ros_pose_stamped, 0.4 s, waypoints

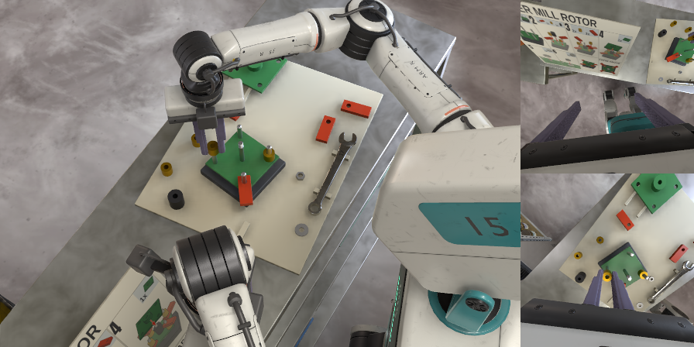R 505 -286 117, 0 0 -100, -94 -34 0, 20. L 353 118 346, 0 0 -100, 0 -100 0, 128. Base. Camera 235 343 1221, 14 -47 -87, -97 -23 -3
right_pose: {position: {x: 0.5053, y: -0.2857, z: 0.1168}, orientation: {x: -0.819, y: 0.574, z: 0.002, w: 0.001}}
right_gripper: {position: 0.0199}
left_pose: {position: {x: 0.3534, y: 0.1179, z: 0.3462}, orientation: {x: 1.000, y: 0.000, z: 0.000, w: 0.001}}
left_gripper: {position: 0.1280}
base: {forward: 0.0000, left: 0.0000, turn_left: 0.000}

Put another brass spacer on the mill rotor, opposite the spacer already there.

right_pose: {position: {x: 0.5057, y: -0.2878, z: 0.1155}, orientation: {x: -0.819, y: 0.573, z: 0.000, w: 0.001}}
right_gripper: {position: 0.0165}
left_pose: {position: {x: 0.3534, y: 0.1181, z: 0.3458}, orientation: {x: 1.000, y: 0.000, z: 0.000, w: 0.001}}
base: {forward: -0.0002, left: 0.0000, turn_left: 0.000}
